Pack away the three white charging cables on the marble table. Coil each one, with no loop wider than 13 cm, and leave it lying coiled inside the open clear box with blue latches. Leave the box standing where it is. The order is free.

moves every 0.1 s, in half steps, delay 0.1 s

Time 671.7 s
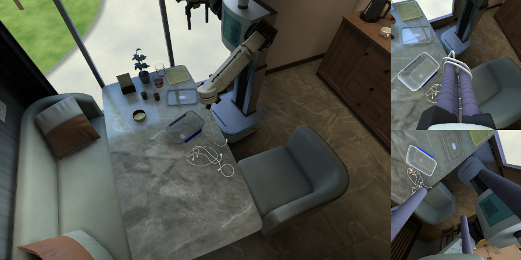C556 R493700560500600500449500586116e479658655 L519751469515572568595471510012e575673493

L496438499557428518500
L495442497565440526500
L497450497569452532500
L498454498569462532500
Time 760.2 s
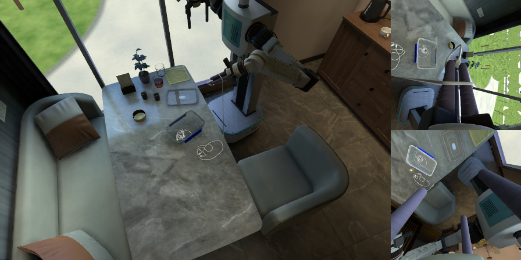C556 R493698559500600500449500586116e479657655 L513725468419559506445422528011e645742483

L500490492498450480500
L501488494498450482500
L503488495498448482500
L503490495498448484500
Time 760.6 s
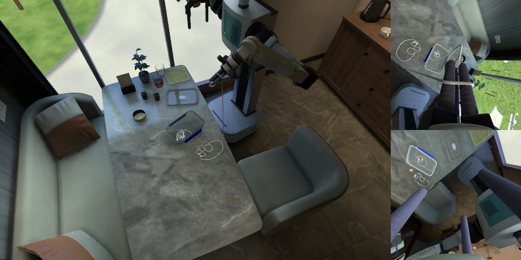C556 R493698559500600500449500586116e479657655 L512725466432569477428430504011e641733480

L503488495499448486500
L503488497501448487500
L503490497502446489500
L506492501504446489500
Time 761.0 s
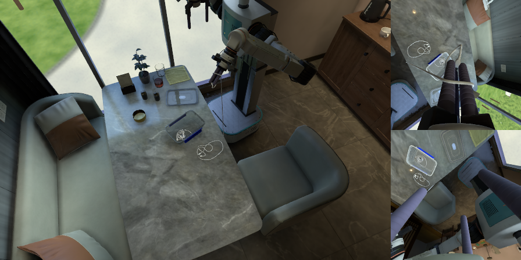C556 R492698559500600500449500586116e479657655 L512726464451574454428436474010e632720477

L509496502504444489500
L511500504504444489500e442412505
L512502506504442491500
L514506509505440493500
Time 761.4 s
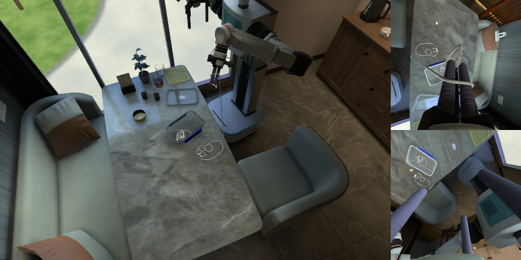C556 R492698559500600500449500586116e479657655 L513727463477577441442440444010e621705476

L517514511505440495500
L517520513503440495500
L519526512503436495500e436420535
L520528514503430497500e429424541
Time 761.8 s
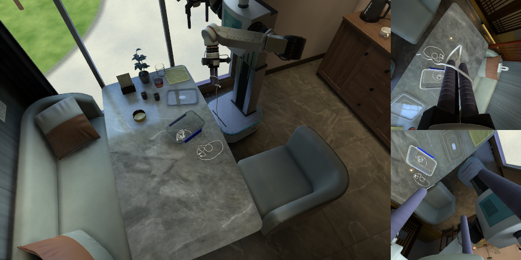C556 R493698560500600500449500586116e479657655 L516731465508579439472443423011e609685482

L520530516504426499500e427428547
L520530518504422499500e422434553
L519530520504416499500e417446552
L516530523504410499500e413460551
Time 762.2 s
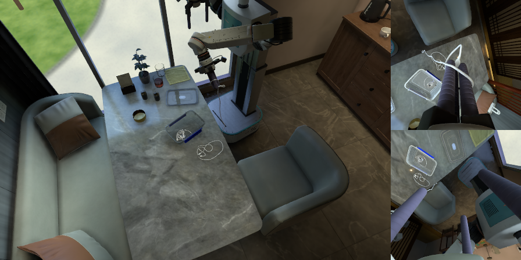C556 R492698560500600500449500586116e479657654 L521738468541580456519445419011e594669492

L508530525504404501500e410472547
L498528527505400503500e412486538
L488522527503400503500e422498528
L484520528503400503500e440508516
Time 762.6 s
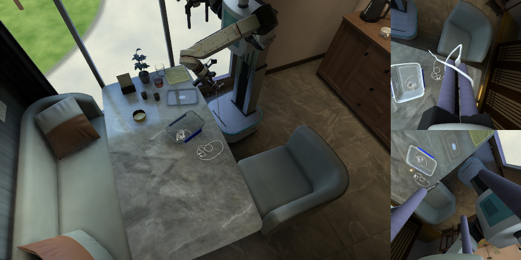C556 R492698560500600500449500586116e479657654 L521745472559581498570447452011e575662503

L482516531505400503500e462512503
L483510526505402503500e482512494
L486502520507408503500e501510487
L489492515510414500500e512506489
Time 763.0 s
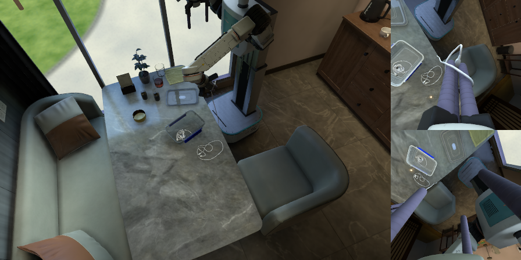C556 R492698560500600500449500586116e479657654 L517748477543581540585449513011e567663505

L492474508520412499500
L494458499531408499500
L496446491546412504500
L497442488558420511500
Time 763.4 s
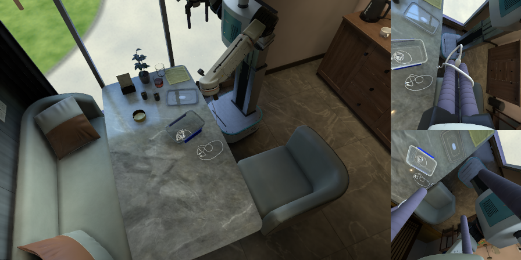C556 R492698560500600500449500586116e479657655 L515742477504570571560441554011e575663501

L498448490564438520500
L497456495567452526500
L495462497568460528500
L495462497570466527500
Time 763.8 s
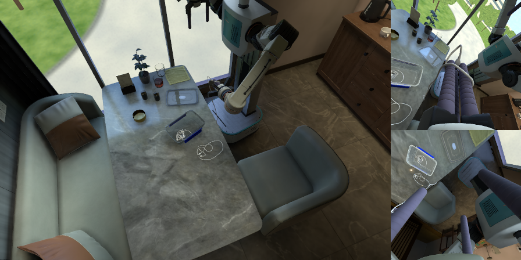C556 R493698559500600500449500586116e479657655 L514732474460527588546423545011e596673489

L498466498563476523500
L500476500543486517500
L500484502523494511500
L499492504509498504500
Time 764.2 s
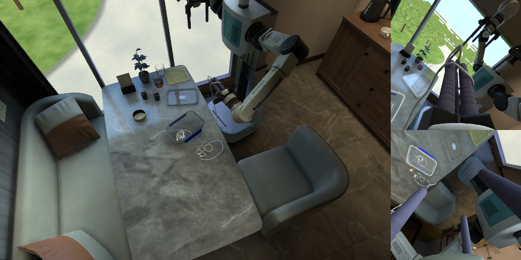C556 R493698559500600500449500586116e479657655 L514726473445485582553418520011e612687481

hold
hold
hold
hold
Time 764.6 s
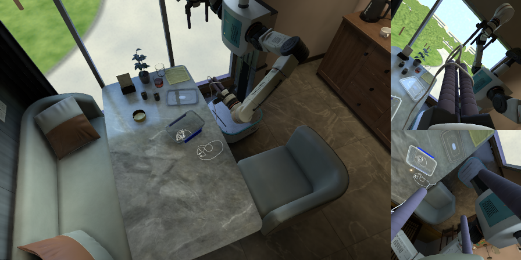C556 R492698560500600500449500586116e479657655 L513725473445482581554418519011e613689480

hold
L501496504504498509500
L499496504507494521500
L499496504505488538500e507538484
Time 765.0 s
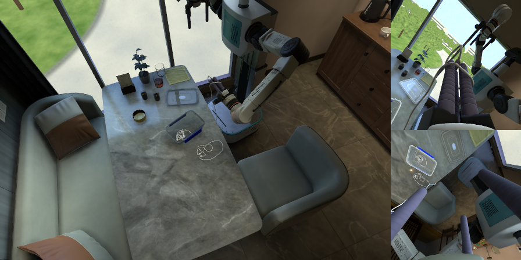C556 R493698560500600500449500586116e479657655 L513725473445478580558420518011e613690480

L499494504500480555500
L499494504487474562500
L498494500475468563500e498524490
L498492502466464559500
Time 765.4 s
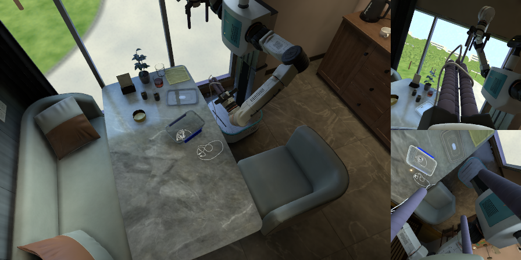C556 R493698559500600500449500586116e479657655 L513725473446459573581451533011e616699476

L499492504461464556500
L498492502457464555500e496498499
L500490500457464555500e490492500
L500488502457464553500
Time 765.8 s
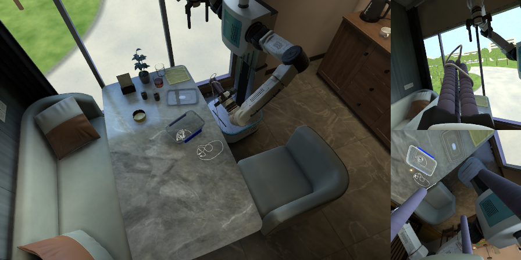C556 R493698560500600500449500586116e479657655 L512724472444457571578501562011e616699476

L498486502455464553500
L499484504453464554500e494492501
L499480504453464556500e477474505
L499474506451464556500e463458510
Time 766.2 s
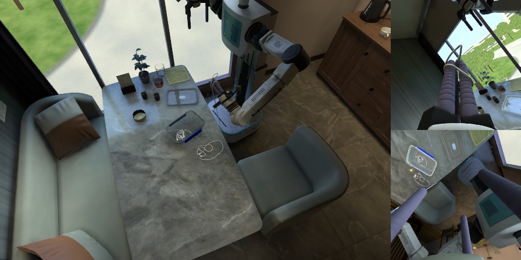C556 R493698559500600500449500586116e479657655 L512724471442458569549549572011e616697477

L497472507447466557500e470462511
L497468507443466558500e479472509
L497466507439468557500e484472512
L504488507443468548500e484474512
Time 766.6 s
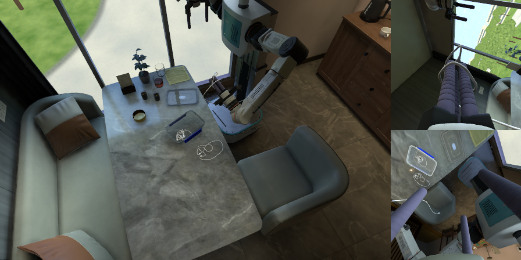C556 R492698560500600500449500586116e479657655 L512720471441461570503586551011e611689480

L505494503446470549500e486476511
L505494503442474550500
L505494505439476549500e483472516
L506492507441476548500
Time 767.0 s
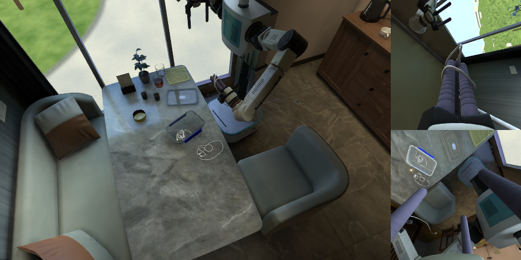C556 R493698559500600500449500586116e479657655 L513719472438469572461592506011e609682483

L505490511442478550500e480470519
L505490511440480551500e475470518
L504492509440482551500e477472517
L504494507440484551500e479478515
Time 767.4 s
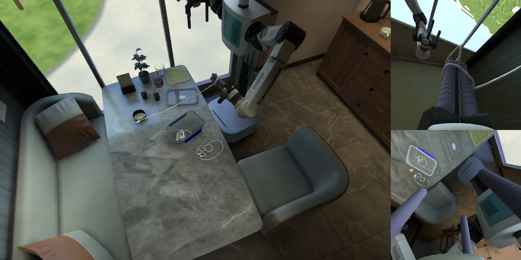C556 R493698560500600500449500586116e479657655 L514718473436479574433564461011e605674488

L505496505441486555500e478482513
L506498507441488556500
L504498507443488556500
L504498507445488558500e479490509
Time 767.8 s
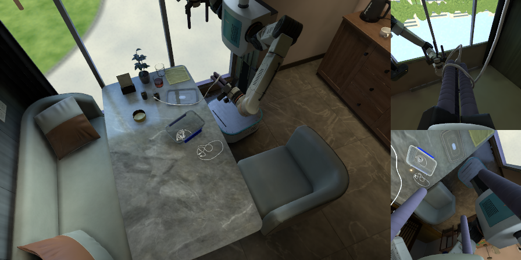C556 R493698559500600500449500586116e479657655 L515718473436486575424508436011e601669492

L504500507446490559500e475492508
L502502508446490559500e476494503
L501502506448490559500e478496503
L503502505446490559500
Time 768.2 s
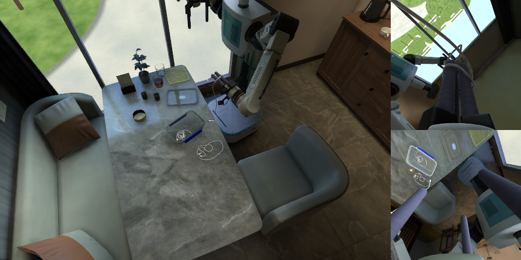C556 R492698560500600500449500586116e479657655 L515718474435488575439449439011e597666495

L501502506444490562500e474498504
L501502506444492562500e459496507
L501502504443492564500e450496507
L499502504443492564500
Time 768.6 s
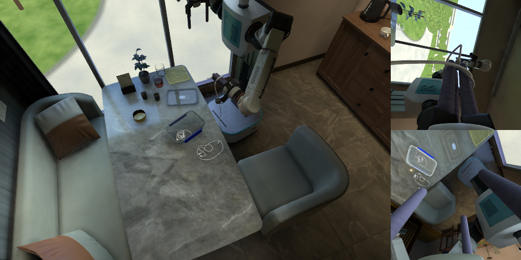C556 R493698560500600500449500586116e479657655 L515719474435490575477408467011e590665497

L499504504446492559500
L498502502452492552500e466502506
L500500502467496536500e459502507
L501498504482498520500
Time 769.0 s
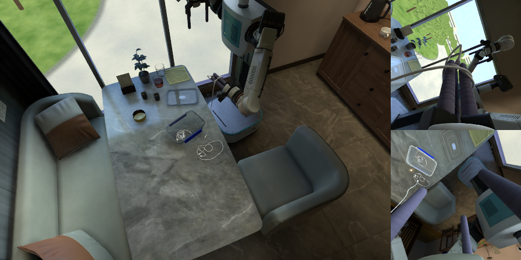C556 R493698560500600500449500586116e479657655 L515720474435491575519402505011e583664499

L499498504492500510500
hold
hold
hold
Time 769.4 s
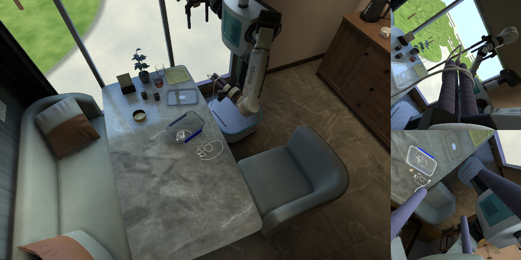C556 R492698560500600500449500586116e479657655 L515720474435491576525404510011e579664499

hold
hold
hold
hold
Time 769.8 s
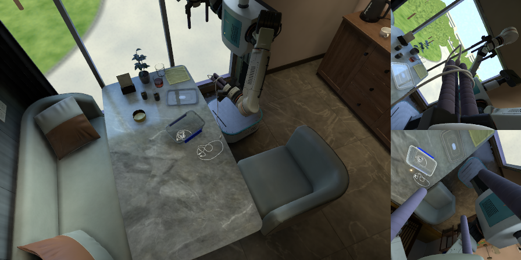C556 R493698560500600500449500586116e479657655 L515720474435491576525404510011e579664499

L498496502503500497500
L496496501510500491500e493508495
L489496496519502483500
L482496494526504478500
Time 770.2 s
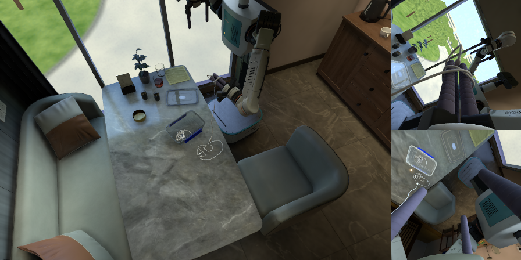C556 R493698560500600500449500586116e479657655 L514720474435490575521402505011e579664499

L482496492529504475500e519520473
L484494491530504477500
L488494494521502483500
L494496499512500489500
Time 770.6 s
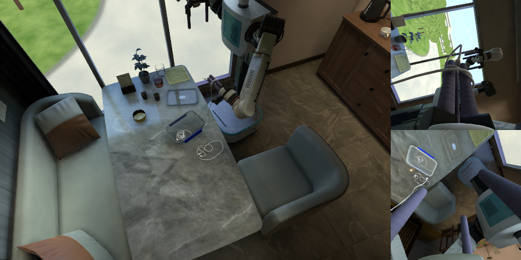C556 R493698559500600500449500586116e479657655 L510719471436485575503402483011e583668495

L497496505505500495500
hold
L501498504
hold
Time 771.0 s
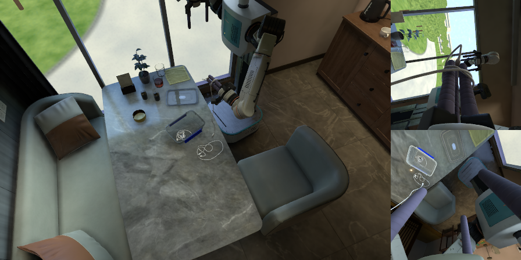C556 R492698560500600500449500586116e479657655 L509719471435484575500402479011e583668494

hold
hold
hold
hold
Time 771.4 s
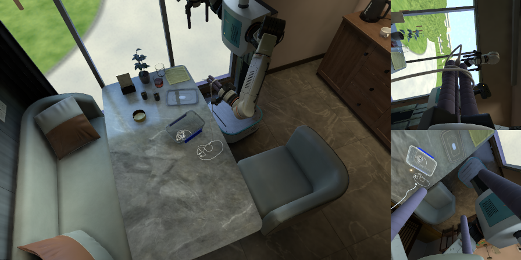C556 R493698559500600500449500586116e479657655 L509719471435484575500402479011e583668494

Le518510488
Le533514482
L503498503500500500500e533514484
Le531514485
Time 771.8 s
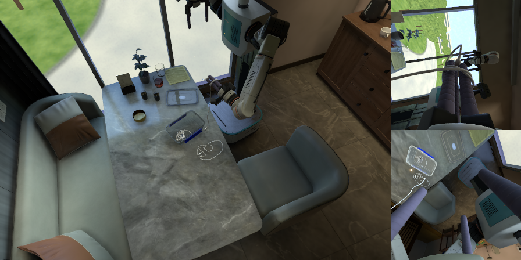C556 R492698560500600500449500586116e479657655 L509719471436484575500402479011e587669493

L501496504e533516484
Le535518484
Le537520483
Le537522483
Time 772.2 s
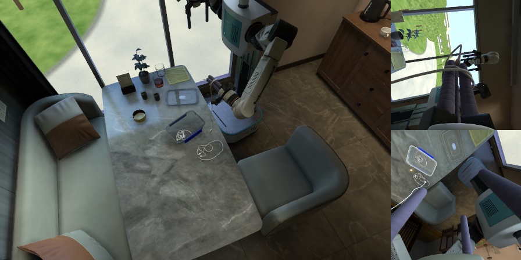C556 R493698560500600500449500586116e479657655 L509719471436484575500402479011e595672490

Le537526481
Le539528483
Le537532481
Le537534483
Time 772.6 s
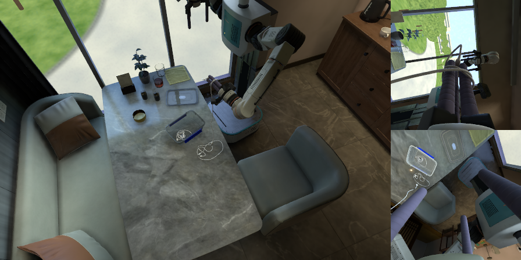C556 R493698560500600500449500586116e479657655 L509719471436484575500402479011e605677487

Le537536483
Le537538483
Le535540482
Le535544484
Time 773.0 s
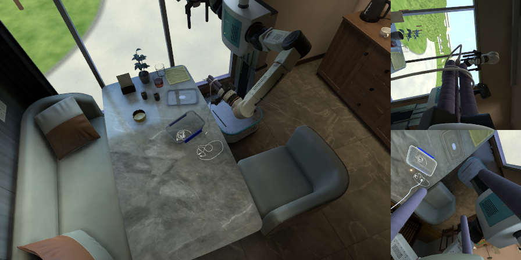C556 R493698560500600500449500586116e479657655 L509719471436484575500402479011e614684484

Le531546485
Le529550485
Le527550486
Le526552486
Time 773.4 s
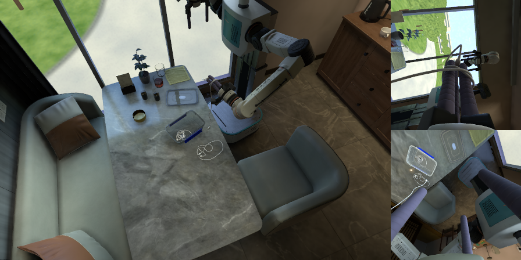C556 R493698560500600500449500586116e479657655 L509719471435484575500402479011e622693481

Le522554487
Le520558487
Le518556490
Le514554491
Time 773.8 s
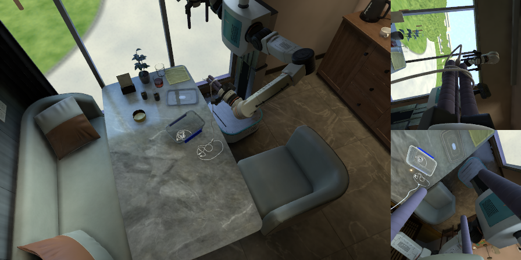C556 R493698560500600500449500586116e479657655 L509719471436484575500402479011e628705478

Le510552491
Le509548494
Le505544495
Le501534496
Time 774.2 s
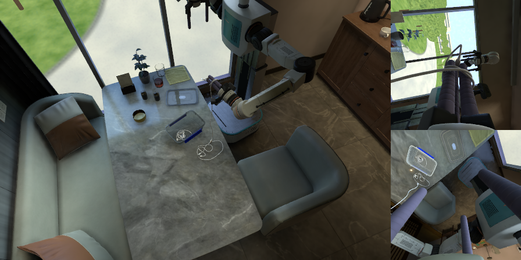C556 R493698560500600500449500586116e479657655 L509719470435484575500402479011e632717477

Le499526496
Le500518498
hold
Le498502498
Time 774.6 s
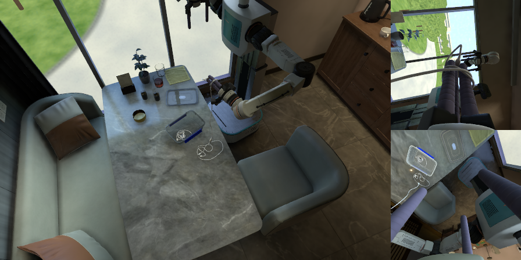C556 R493698560500600500449500586116e479657655 L509720470435484575500402479011e633725477

hold
hold
hold
hold
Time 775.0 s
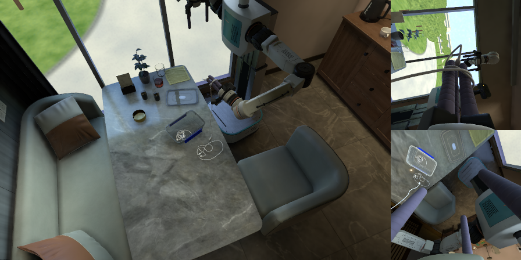C556 R493698560500600500449500586116e479657655 L509720471435484575500402479011e633726477

hold
hold
hold
hold
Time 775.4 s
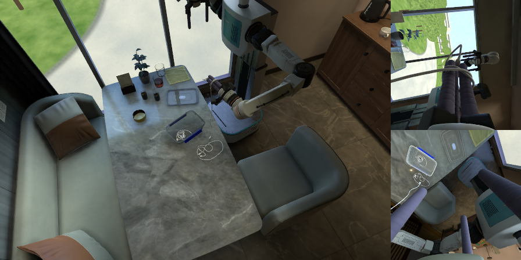C556 R493698560500600500449500586116e479657655 L509719471435484575500402479011e633726477

hold
hold
L503498503492498494500
L503498503486492485500
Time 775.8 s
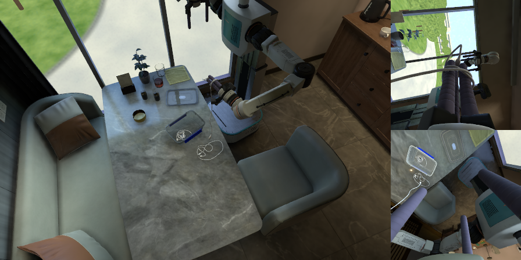C556 R493698560500600500449500586116e479657655 L509720471435485575499402480011e633726477

L502498502483486479500
L502498502481482478500e520538508
L502498500481480478500
L502500498481480478500e516512507
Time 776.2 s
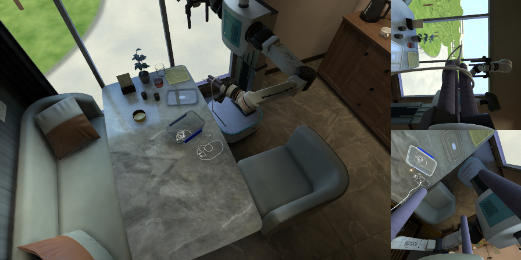C556 R493698560500600500449500586116e478657655 L509719470427505568486401492011e637734478

L500500498480476476500
L500498498477468470500e519506510
L503494497477466472500
L503498497480466474500
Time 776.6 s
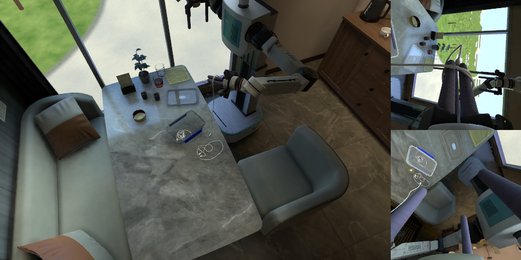C556 R492698559500600500449500586116e479657655 L509720469418529549467405501011e641738481

L503498493482464473500
L500498492485460471500
L500498492487454470500
L502498491487452470500
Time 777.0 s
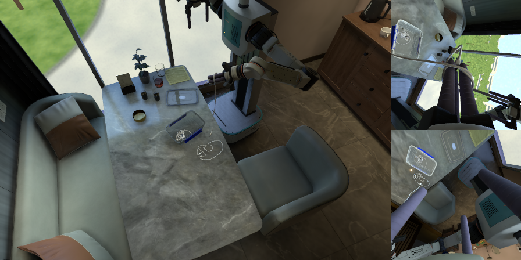C556 R493698560500600500449500586116e479657655 L509720467416551520448415500011e643738482

L503496493490452474500
L502496491495448479500
L504498491496446480500
L504498491496448482500
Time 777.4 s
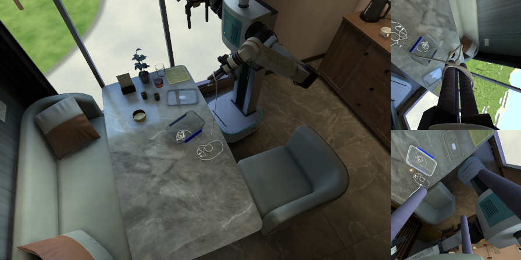C556 R493698560500600500449500586116e479657655 L510720464427566486436425482011e640731480

L502496491499446486500
L503496493499446488500
L503496493500446490500
L503498495502444489500
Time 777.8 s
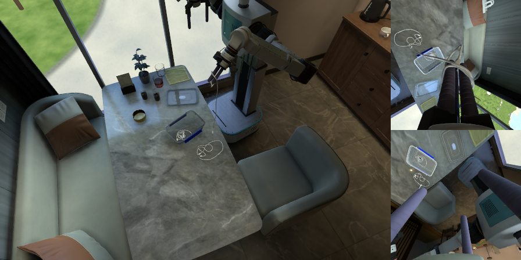C556 R493698560500600500449500586116e479657655 L510720461445573459441432458011e632719477

L504502501504444491500
L507504503502444491500
L507506505502444491500
L506508509503444493500
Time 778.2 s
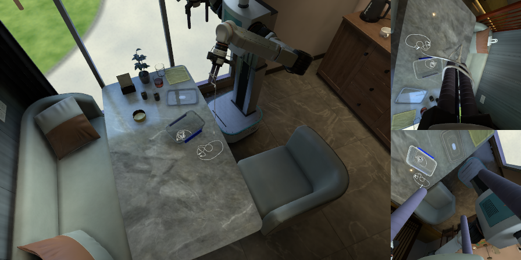C556 R493698560500600500449500586116e479657655 L511721460472577442459436435011e621704476

L505512515505442495500
L506514519505440495500
L507516521503440495500e427418539
L510516524503438495500e426426544
